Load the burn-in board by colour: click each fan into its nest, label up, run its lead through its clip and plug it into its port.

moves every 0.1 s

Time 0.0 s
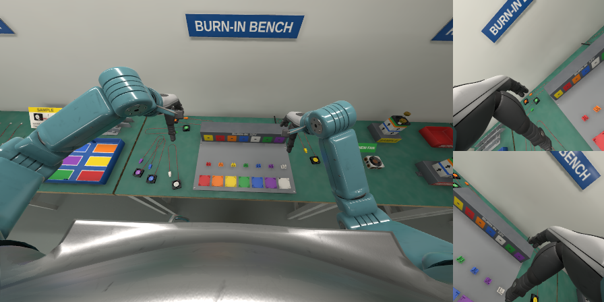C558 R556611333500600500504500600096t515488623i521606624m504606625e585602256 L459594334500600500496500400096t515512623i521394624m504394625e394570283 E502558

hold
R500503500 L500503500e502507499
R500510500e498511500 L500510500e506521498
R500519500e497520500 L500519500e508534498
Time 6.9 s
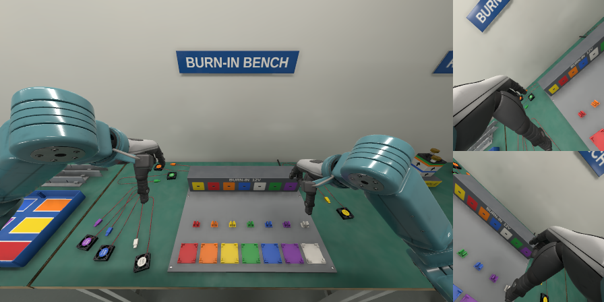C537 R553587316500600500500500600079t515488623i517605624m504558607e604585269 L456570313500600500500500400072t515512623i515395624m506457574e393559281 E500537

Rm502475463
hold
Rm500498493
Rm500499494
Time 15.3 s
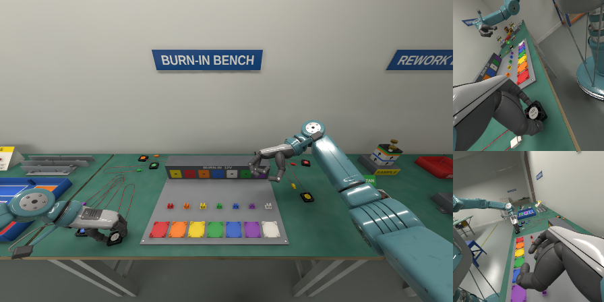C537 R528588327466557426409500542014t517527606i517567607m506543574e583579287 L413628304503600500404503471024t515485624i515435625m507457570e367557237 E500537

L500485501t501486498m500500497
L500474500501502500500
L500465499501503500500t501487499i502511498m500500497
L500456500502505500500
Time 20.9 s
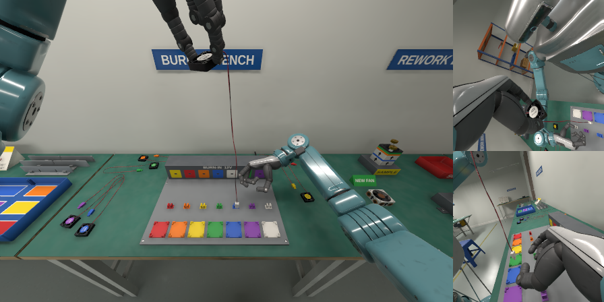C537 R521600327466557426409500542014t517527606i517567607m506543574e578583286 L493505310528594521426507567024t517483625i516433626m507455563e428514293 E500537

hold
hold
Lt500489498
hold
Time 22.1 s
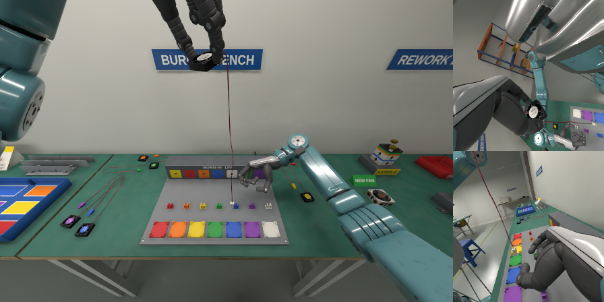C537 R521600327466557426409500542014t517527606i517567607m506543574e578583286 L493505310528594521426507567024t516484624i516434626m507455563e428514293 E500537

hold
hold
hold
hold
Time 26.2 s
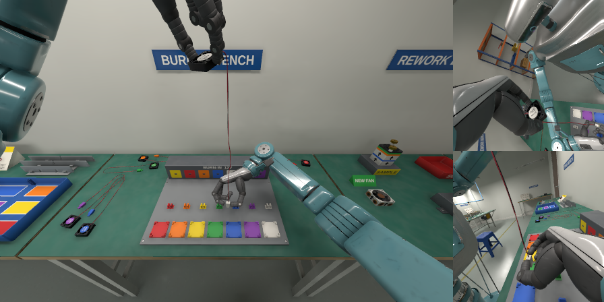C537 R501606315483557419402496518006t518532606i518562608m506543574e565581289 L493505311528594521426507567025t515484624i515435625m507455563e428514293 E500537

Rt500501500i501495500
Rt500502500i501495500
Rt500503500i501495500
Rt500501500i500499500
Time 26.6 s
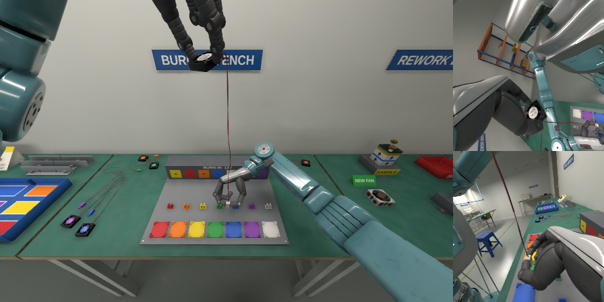C537 R501607315483557419402496518002t518533607i519557609m506543574e565581289 L493505311528594521426507567025t515484624i515435625m507455563e428514293 E500537

Rt500502498i500498498m500500499
Rt501505496i501495496m500500497
Rt501508496i501492495
Rm500500497
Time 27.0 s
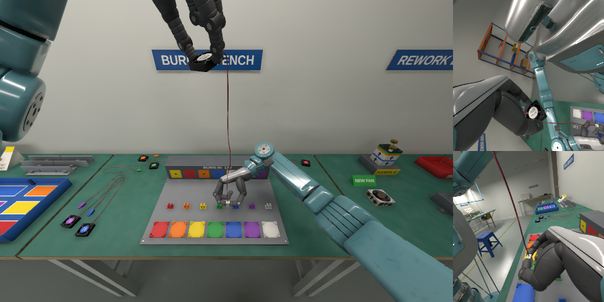C537 R501606315483557419402496518000t518535605i519557607m506543571e565581289 L493505311528594521426507567025t515484624i515435625m507455563e428514293 E500537

Ri501491496m500500497
Rm500500497
Rm500500497
Rt500507497i502492495m500500497
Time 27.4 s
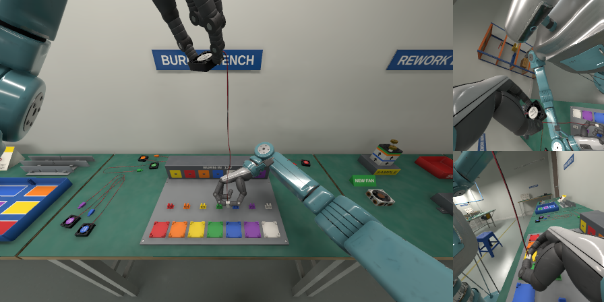C537 R501606315483557419402496518000t518535605i518556608m506543568e565581289 L493505311528594521426507567025t515484624i515435625m507455563e428514293 E500537

L500501500
R502498502502500500500m500500497 L501505500
R504495504504500499500 L503511500499498501500
R508490508508500499500 L506521500498496502500
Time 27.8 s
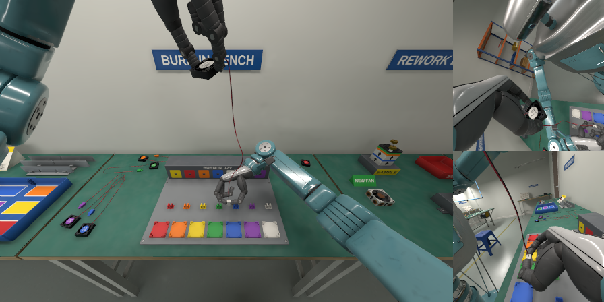C537 R502605317484560422402496518000t518535605i519556608m506544564e566581289 L494508310527594521425507565025t515484624i515435625m507455563e427516293 E500537

R512485511511499499500m500501498 L508530500498495502500
R515481514514499498500 L510539500498494502500
R517479515517499497500 L511544500497493502500e488527505
R518478516518499498500 L512547500497492502500e489526504
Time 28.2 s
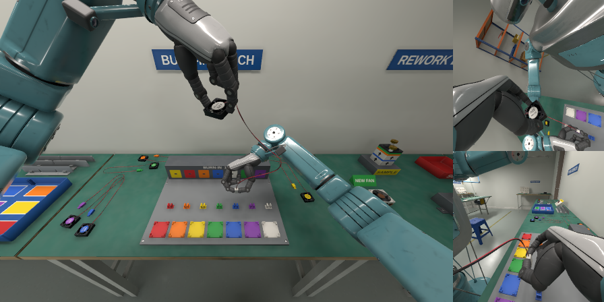C537 R509597323487577437401496515001t518535605i519556608m506544563e572576291 L498525310522596520419507558025t515484624i515435625m507455563e423525296 E500537

R518478516517498498500 L513547500497492502500e491525503
R518478516517498498500 L513546499497492502500
R518478515517499498500 L512546500497492502500
R518478515518499498500 L512547500496492502500
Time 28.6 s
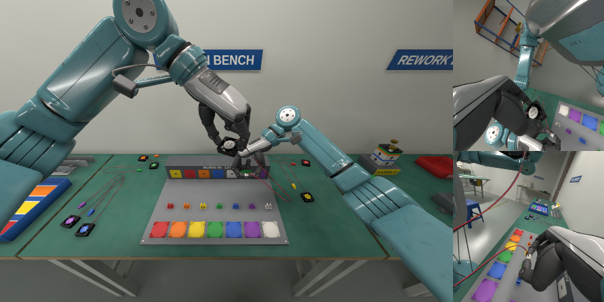C537 R517589331490591459401495512001t518535605i519556608m506544563e579569292 L504546310516597518412506547025t515484624i515435625m507455563e420536297 E500537

R518478516518499498500 L513547500496492502500
R517479516518499499500 L515546500497492502500
R517479516518499499500 L518544500497492502500e504518501
R516479516517499499500 L521543499496492502500
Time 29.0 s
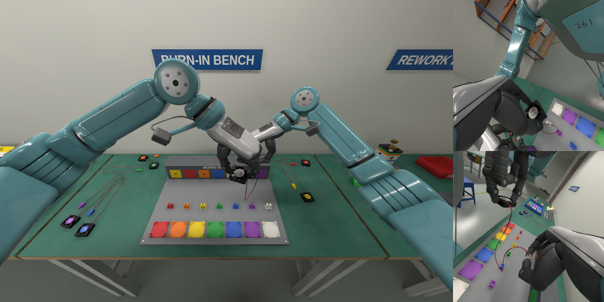C537 R524580339493598484401494509001t518535605i519556608m506544563e585564292 L510565310511598514407505536025t515484624i515435625m507455563e421546297 E500537

R515478516517499499500 L524542499496492502500
R514478517518499499500 L526542500497492501500
R512477517518499499500 L526541500497492501500
R512477517518499499500 L526541500497492501500
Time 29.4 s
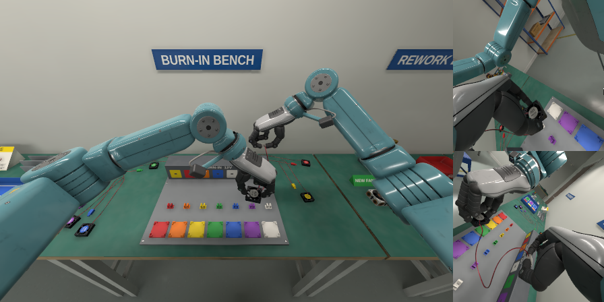C537 R530570347494599510400494506001t518535605i519556608m506544563e589559292 L521583310507599509403505524025t515484624i515435625m507455563e427554298 E500537

R512477518518500499500e511488498 L527541500496492501500
R512478518518500499500 L527541500496492501500
R512478518518499500500 L526541500497492501500e521516498
R512479517518499500500t501506498i501491494m500501500 L522542500497492501500e519516496
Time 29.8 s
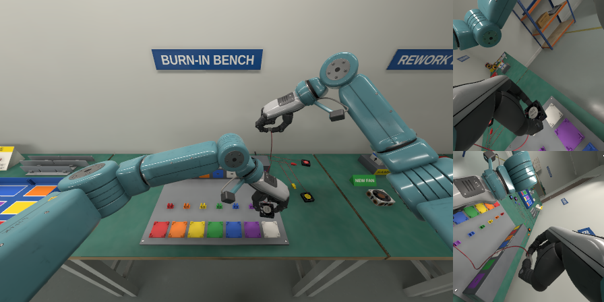C537 R535560356495593536400493504001t518535605i519556608m506545563e593555291 L533601309505600505401504512025t515484624i515435625m507455563e437562298 E500537

R511479517517499500500 L518542500497492501500
R510481516516500500500 L513539500497493500500
R509484514514500500500 L508534501498494500500
R506489510510500500500 L503524501498496500500
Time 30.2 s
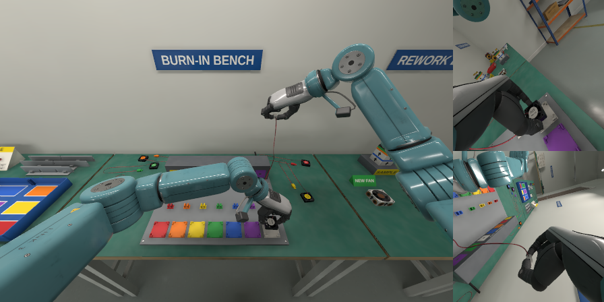C537 R539553363495583555400493501002t518534606i519556608m506545563e595554290 L537617310503600500400503502025t515484624i515435625m507455563e442570295 E500537

R504493506506500500500 L501515500499497500500
L500507500
R501499500 L500502500
hold
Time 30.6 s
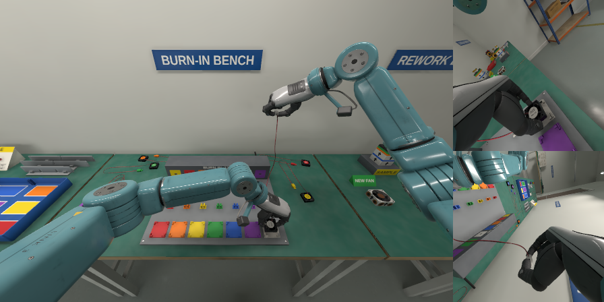C537 R540551364495581558400493501002t518534606i519556608m506545563e596554290 L538620310503600500400503501025t515484624i515435625m507455563e443572294 E500537

R500500500
hold
hold
hold
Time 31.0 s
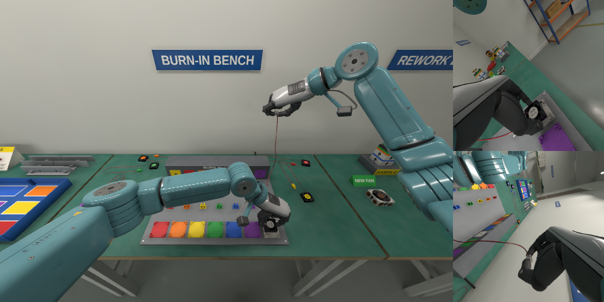C537 R540551364495581558400493501002t518534606i519556608m506545563e596554290 L537620310503600500400503501025t515484624i515435625m507455563e443572294 E500537

hold
hold
L501502500
L502504500
L503507500500499500500
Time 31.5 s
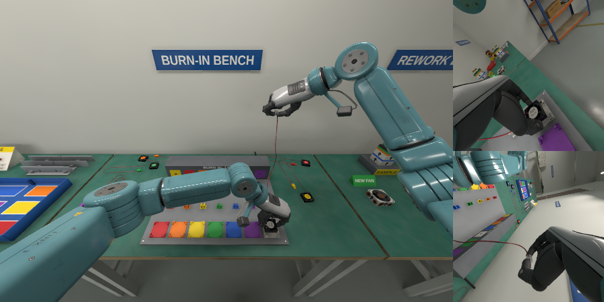C537 R540551364495581558400493501002t518534606i519556608m506545563e596554290 L538621310503600500400503501025t515484624i515435625m507455563e443573294 E500537

L504509500
L503509500500499500500
L502508499
L500506500
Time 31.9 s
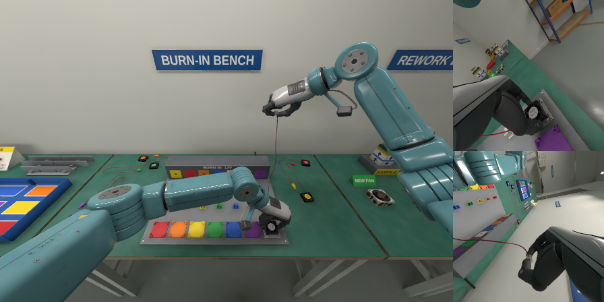C537 R540551364495581558400493501002t518534606i519556608m506545563e596554290 L539624309503600500400503499025t515484624i515435625m507455563e444575293 E500537

L500504500t500491499i501509498
Lt500497500i500503500
L500501500t500501500i500499500
Lt500501500i500499500
Lt500502500i500498500
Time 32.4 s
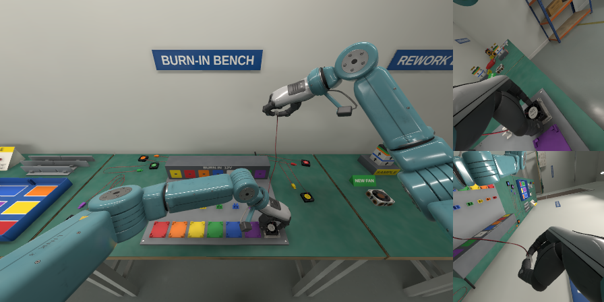C537 R540551364495581558400493501002t518534606i519556608m506545563e596554290 L539625310503600500400503499027t515486624i515433626m507455563e444575293 E500537

Lt500502500i500498500
Lt500505500i500493500m500501502
Lt500503500i500490500m500501505
Lt500499500m500500506
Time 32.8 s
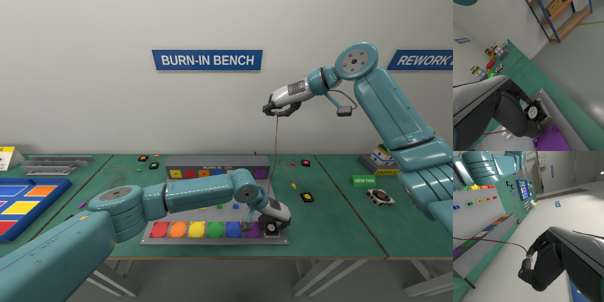C537 R540551364495581558400493501002t518534606i519556608m506545563e596554290 L539625310503600500400503499034t515490624i515426626m507456565e444575293 E500537

Lt500496500m500500506
Lt500495500m500500506
L499498500
L498496500m499501503
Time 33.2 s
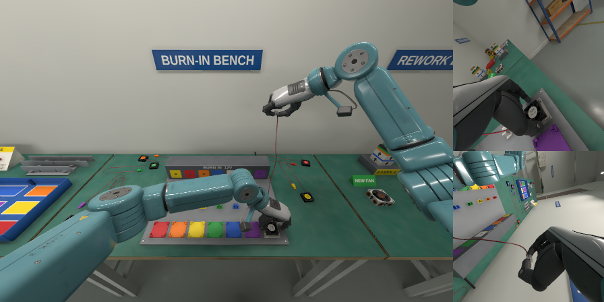C537 R540551364495581558400493501002t518534606i519556608m506545563e596554290 L539625310503600500400503499032t515486624i515422626m507456572e444575293 E500537

L497493501
L497491501500501500500
L497492500
L498494500
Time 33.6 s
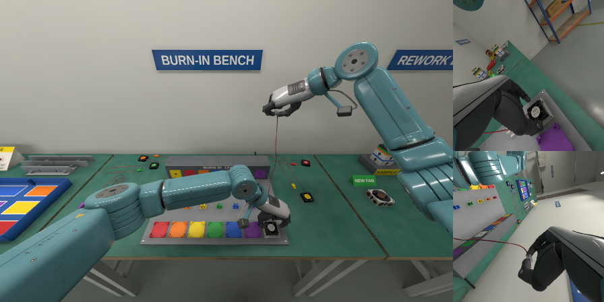C537 R540551364495581558400493501002t518534606i519556608m506545563e596554290 L538622310504600500400504500031t515485624i515422626m506457574e443574294 E500537

hold
hold
Lt500497500i500504500
Lt500492500i500510500
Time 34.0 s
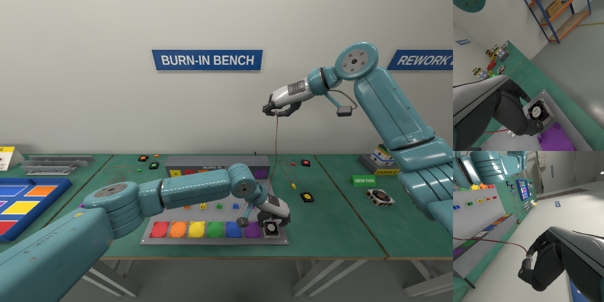C537 R540551364495581558400493501002t518534606i519556608m506545563e596554290 L537621310503600500400503500030t515484624i515422626m506457574e443573294 E500537

Lt500488500i500514500
Lt500489500i500510500
Lt500491500i500507499
Lt501498499i501507498
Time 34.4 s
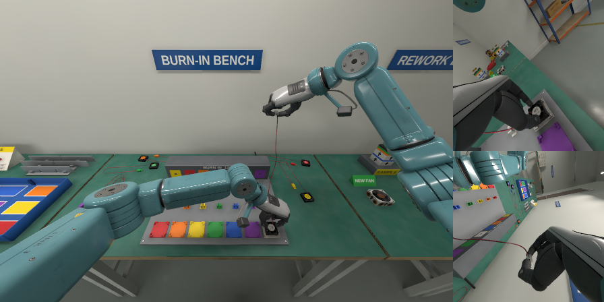C537 R540551364495581558400493501002t518534606i519556608m506545563e596554290 L538621310503600500400503500010t515472624i515435626m506457574e443573294 E500537

Lt500499500i500502500
Li500501500
Lt500496499i500503499m500500499
Lt500501500i500501500m500500501
Rt499506498i502490493 Lt500497499i500503499m500499500
L500503500t500500501i500498501m500499501
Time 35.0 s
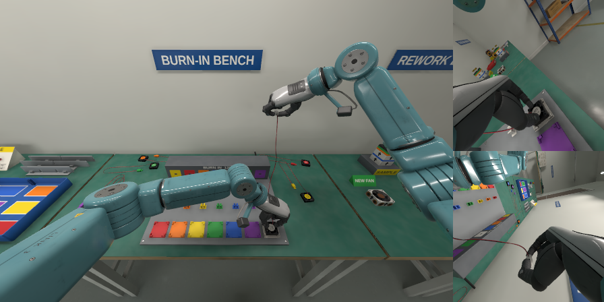C537 R540551364495581558400493501002t518534606i519556608m506545563e596554290 L538621310504600500400504500006t515470624i516440625m506457574e443573294 E500537

L500507500t500498500i500501500
L500511500t501494499i501505499m500500498
L500512500t499500500i500498500m500501500
L499516500m500500501
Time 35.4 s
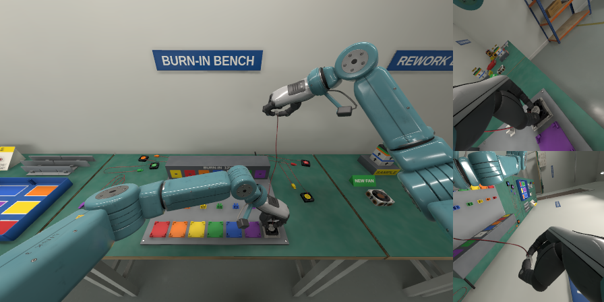C537 R540551364495581558400493501002t517534606i519556608m506545563e596554290 L538623310504600500400504500005t516469624i516442625m506456573e443574294 E500537

L500519499i499496501
hold
L499520500
hold
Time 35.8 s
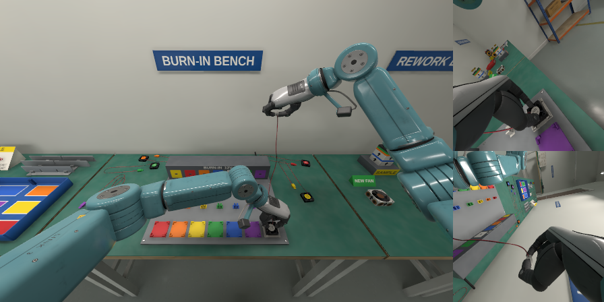C537 R540551364495581558400493501002t517534606i519556608m506545563e596554290 L538623310503600500400503500008t515470624i515438625m506456574e444574294 E500537

Lt500498501
hold
hold
L498511500t500501501i500496500e496503499
L498501500t500502501e495498502
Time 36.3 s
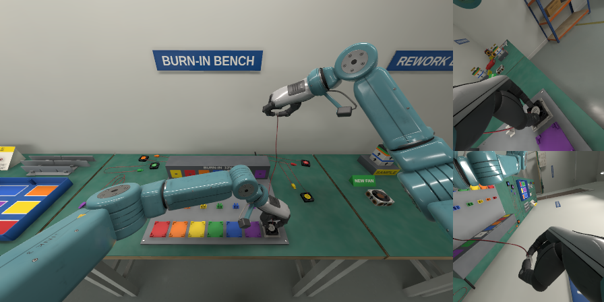C537 R540551364495581558400493501002t517534606i519556608m506545563e596554290 L538623310502600500400502500007t515469624i515437626m506456575e444573294 E500537

L498485501
L496470502500499498500t500497500i500504500
L487468508500494499500t500492499
L476479516500490500500i500506500
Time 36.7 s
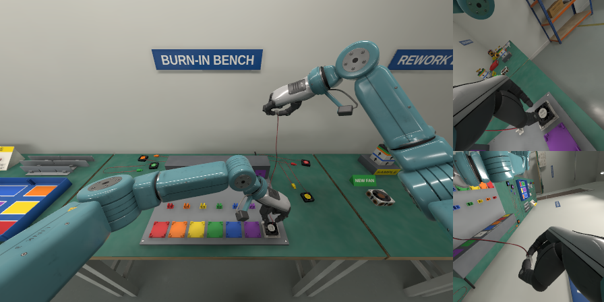C537 R540551364495581558400493501002t517534606i519556608m506545563e596554290 L535613311503600500400503497005t515467625i516438626m506456575e440569296 E500537

L468489525500487499500t500494500i500506500
L463495531500486500500t500496500i501506500
L463496536500487500500t500496500i501506500
L465497539500490500500t500495500i501506500
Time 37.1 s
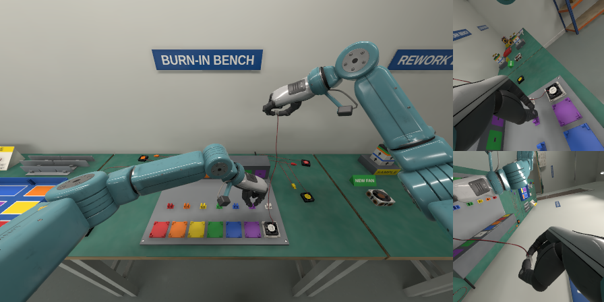C537 R540551364495581558400493501002t517534606i519556608m506545563e596554290 L521609324504600501403504478000t515461624i516445626m506456575e428567295 E500537

L472498534500493500500t500498499i500503499
L480498525500495500500t500493498i501508497m500500498e492493500
L490499513t500494498i501507498m500500497
L497500504t500495499i501505499m500500497
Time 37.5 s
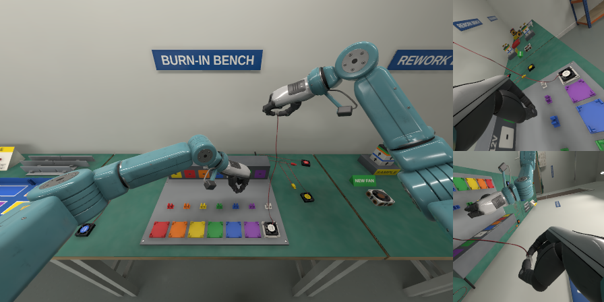C537 R540551364495581558400493501002t517534606i519556608m506545563e596554290 L512609335504600501405504470000t515458624i516447626m506456573e423565295 E500537

Lm500500497
Lm500500497
Lm500500497
Lt500496498
hold
L501501500i500504498
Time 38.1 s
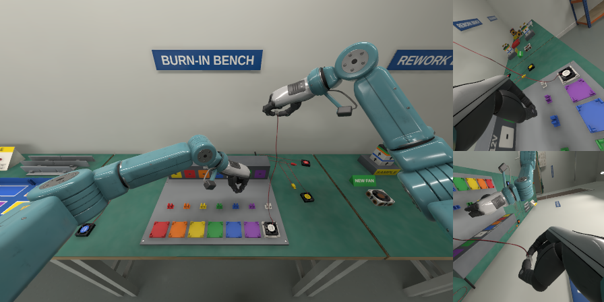C537 R540551364495581558400493501002t517534606i519556608m506545563e596554290 L512609335504600501405504470000t515459624i517448626m506456568e423565295 E500537

hold
Li501503499
Lt500496499
hold
L504501498
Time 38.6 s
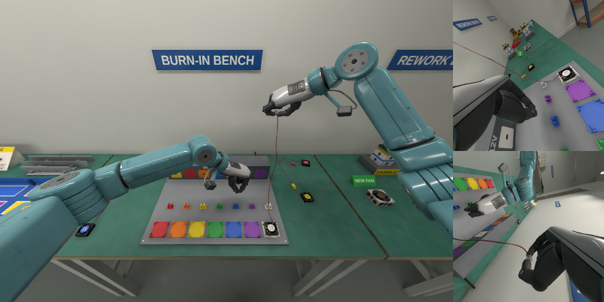C537 R540551364495581558400493501002t517534606i519556608m506545563e596554290 L512609335504600501405504470000t515459624i517447626m506456568e424565295 E500537

L513503494501501500500
R500500500501500500500 L524505490503502499500t500497499
L534507486505503499500
R500500500501500500500 L540508484506503498500
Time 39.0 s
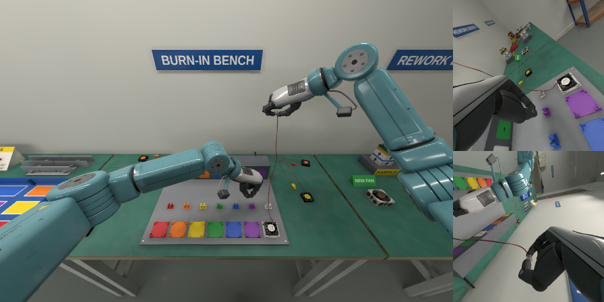C537 R540551364495581559400493501002t517534606i519556608m506545563e596554290 L523612330505600506404506474000t515459624i517447626m506456568e430567295 E500537

L542508483506503498500
R500500500501500500500 L537508488505503498500
L529509496504503498500
R500501500501500501500 L518510505
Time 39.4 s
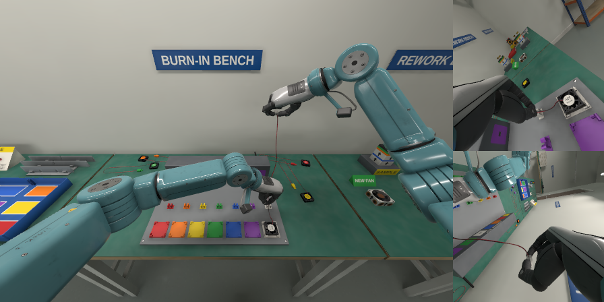C537 R540551364495580560400493501002t517534606i519556608m506545563e596554289 L538615327508599512403510478000t515459624i517447626m506456568e441570295 E500537

R500501500502499500500 L509509512
L504508515
R500502500501500500500 L502507514
R500505501 L502507512
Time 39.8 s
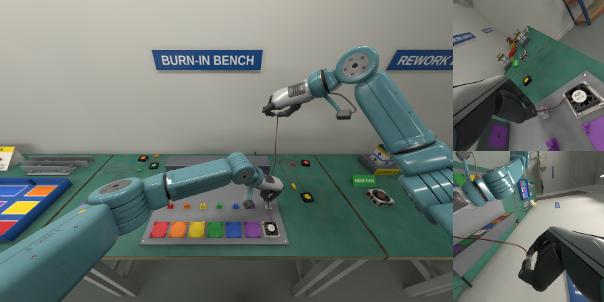C537 R540552364494579562400492500002t517534606i519556608m506545563e597555289 L540619333508599512403511478000t515459624i517447626m506456568e446571295 E500537

R500508502 L503508511t501493497i501507497
R500511503 L503509508t501489496i501511496m500500498
R500513503 L502510504m500500497
R500517504 L500511502
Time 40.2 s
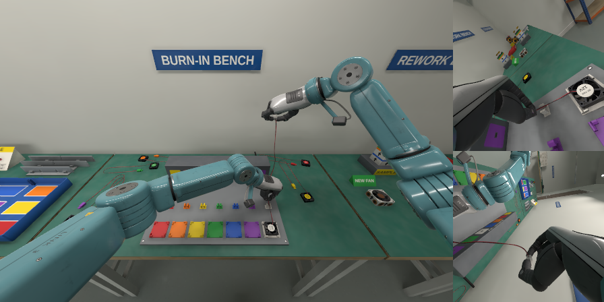C537 R540557365494579562400492500002t517534606i519556608m506545563e597558288 L541623335508599512403511478000t515458624i517449625m506456566e449572294 E500537

R500521505 L499511501m500500497
R500528507 L500509501t502489497i502511496
R499537508 L500505500m500499498
R500543508 L500499500
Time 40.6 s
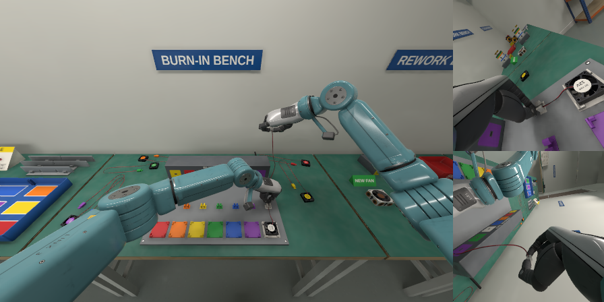C537 R540570368494579561400492500002t517534606i519556608m506545563e597564287 L540626336508599512403511478000t514458624i517448626m506455563e450574293 E500537

R500546508t501506498 L500492500e498493504
R500538506 L498483500
R500524504 L495475500500499500500
R500511501 L484474501499497500500t502493497i501508497m500500501
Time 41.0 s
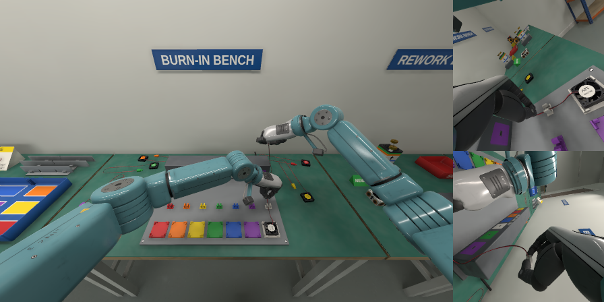C537 R540584371494579562400492500002t518534606i519556607m506545563e596571284 L539617335508599512403511477000t514457624i517448626m506455563e448570295 E500537

R499505500 L467481500498495501500t501508500i499494500m500501505
R492506497499498500500 L453487501497493501500t501523501i499478501m500501508
R481510493499496500500 L447490501497491501500t501528501i499473500m500501508
R473515489498494501500 L445492501497491501500t500521500e450494494
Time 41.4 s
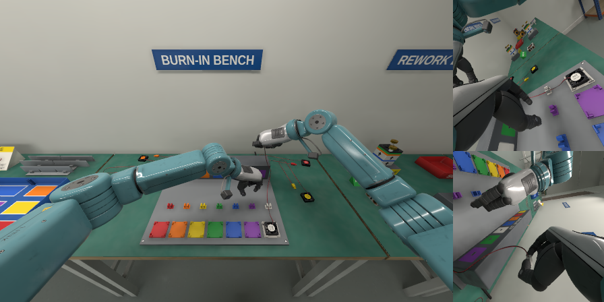C537 R535587369492579560400492497002t518534606i519556607m506545563e595573284 L519612336506599510406509466024t515480625i516426626m506456572e430568295 E500537

R468519487498493501500 L444493500496491501500m500501503
R465520486498493501500 L444492500496491501500m500500502
R463521485498493502500 L444492501496491501500
R464520485498492502500 L444491501497491501500i500499500
